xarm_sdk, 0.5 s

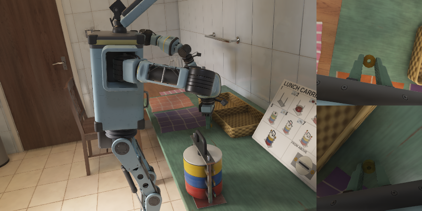R 377 -203 898, 0 0 -100, -50 -86 0, 25. L 500 353 996, 35 1 -94, -1 -100 -1, 25. Base. Camera -19 -1318 1482, 12 92 -36, 98 -17 -11
right.set_servo_cartesian([377.5, -203.1, 898.1, 179.7, -0.1, -30.3])
right.set_gripper_position(193)
left.set_servo_cartesian([500.5, 352.5, 996.0, -179.5, -20.7, -0.5])
left.set_gripper_position(193)
base.move(0.0, 0.0, 0.0)

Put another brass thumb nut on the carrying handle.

right.set_servo_cartesian([412.4, -192.3, 988.4, 179.8, 0.2, -18.6])
right.set_gripper_position(3)
left.set_servo_cartesian([500.2, 352.5, 995.9, -179.5, -20.7, -0.5])
left.set_gripper_position(7)
base.move(-0.1, 0.1, 0.0)
